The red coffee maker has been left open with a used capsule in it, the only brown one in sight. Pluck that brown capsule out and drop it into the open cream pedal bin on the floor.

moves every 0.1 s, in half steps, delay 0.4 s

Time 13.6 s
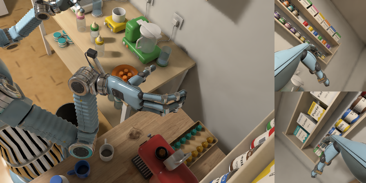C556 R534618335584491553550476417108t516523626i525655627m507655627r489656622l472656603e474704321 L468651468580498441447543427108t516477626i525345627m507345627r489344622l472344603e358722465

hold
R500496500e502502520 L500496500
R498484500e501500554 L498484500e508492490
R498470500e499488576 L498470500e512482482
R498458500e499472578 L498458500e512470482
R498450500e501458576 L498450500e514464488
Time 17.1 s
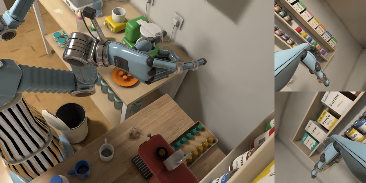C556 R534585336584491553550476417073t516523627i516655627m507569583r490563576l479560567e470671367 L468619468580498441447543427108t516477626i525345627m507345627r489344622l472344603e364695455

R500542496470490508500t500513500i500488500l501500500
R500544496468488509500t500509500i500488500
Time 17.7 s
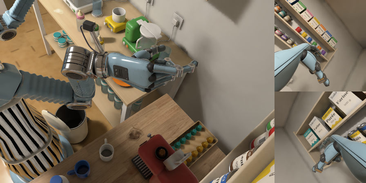C556 R534595336580510560558460429046t516540629i516635627m507569581r490563572l479561563e468680353 L468619468580498440447543427108t516477626i525345627m507345627r489344622l472344603e364695455

R500544498468488509500t500512500i500488500
R500544500466488509500t500512500i500495500
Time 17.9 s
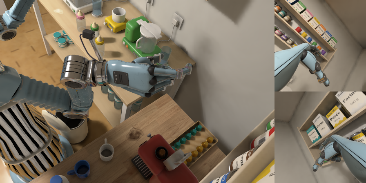C556 R534601336577521561562454437040t516542628i516629627m507569581r490563572l479561563e466684345 L468619468580498440447543427108t516477626i525345627m507345627r489344622l472344603e364695455

R500544502466488509500t500512499i500495500
R502544502468490509500t499512499
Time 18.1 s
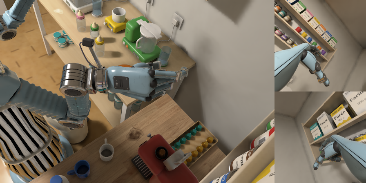C556 R534606336573531561566448446033t517546628i516621627m507569581r490563572l479561563e463687338 L468619468580498440447543427108t516477626i525345627m507345627r489344622l472344603e364695455

R502546500468490509500t499500500r500500499l501500499
R502546500466488509500t499500500i500496500m501499497r500500496l501500497
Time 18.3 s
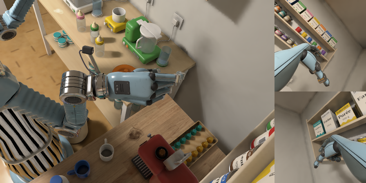C556 R534612336569541559571444457022t517553628i516614627m507569582r490563572l479561563e460689330 L468619468580498440447543427108t516477626i525345627m507345627r489344622l472344603e364695455

R502546500466488507500t499500500i500499500m501500500r500500499l501500500
R500546502468488507500t499504500i500498500m500500498r500500499l501500499
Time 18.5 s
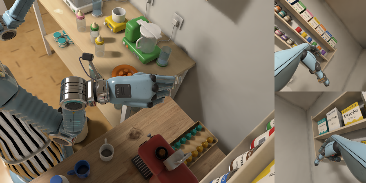C556 R534617336565551556574442467015t517560627i516613627m507569582r490563572l479561563e458690324 L468619468580498440447543427108t516477626i525345627m507345627r489344622l472344603e364695455

R502546502468488509500m500499496r500500497l501500498
R502548502466490509500t499504499i500502500m500499500r500500501l500500501
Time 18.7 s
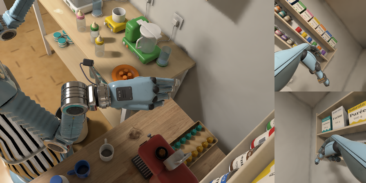C556 R534623336561561551577441478015t517559628i516612627m507569581r491563571l479561562e455691318 L468619468580498440447543427108t516477626i525345627m507345627r489344622l472344603e364695455

R502548502466490509500t499503499
R502548502468488509500t499503499m500500501
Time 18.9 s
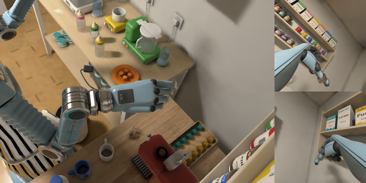C556 R534629336557568546580441489013t518561627i516611627m507569581r491563571l480561562e452691312 L468619468580498440447543427108t516477626i525345627m507345627r489344622l472344603e364695455

R502548502468488509500t499500500i500498500m500500499r500501500l501500500
R504550502466490507500t499502500i499500500m500500501r500501500l501500501
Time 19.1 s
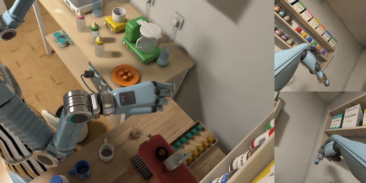C556 R534635336553576538582443500011t517562627i516610627m507569581r491562569l480561560e450690307 L468619468580498440447543427108t516477626i525345627m507345627r489344622l472344603e364695455

R504550500466490507500i499500500m500499500
R504550502468488509500i500501500
